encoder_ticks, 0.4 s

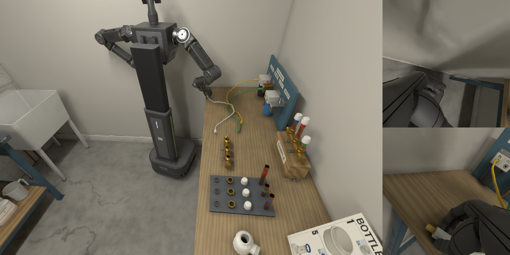R joints -35 50 -33 116 -31 -68 131, 231 -323 864, 20 7 -98, 54 -84 5, 12, tips 14 26 104, 20 50 104, 6 50 104, -8 35 48, -18 34 44. L joints -51 89 -27 138 163 10 -2, 163 168 1020, -7 -96 -28, -46 -22 86, 81, tips 13 10 103, 18 -89 104, 3 -90 105, -11 -90 102, -24 -88 86. Torso joints 928. Base. Camera -1110 -741 1723, 68 31 -66, 37 -93 -5
1655,2618,1670,3363,1698,1273,3538,12,14,26,104,20,50,104,6,50,104,-8,35,48,-18,34,44,1471,3057,1738,3623,3906,2163,2028,81,13,10,103,18,-89,104,3,-90,105,-11,-90,102,-24,-88,86,928,0,0,2048

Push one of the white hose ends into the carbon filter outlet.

1583,2729,1821,3470,1891,1239,3658,0,16,50,94,18,42,101,4,41,100,-8,35,48,-18,35,43,1472,3057,1738,3623,3910,2163,2024,81,13,10,103,18,-89,104,3,-90,105,-11,-90,102,-24,-88,86,928,0,0,2048
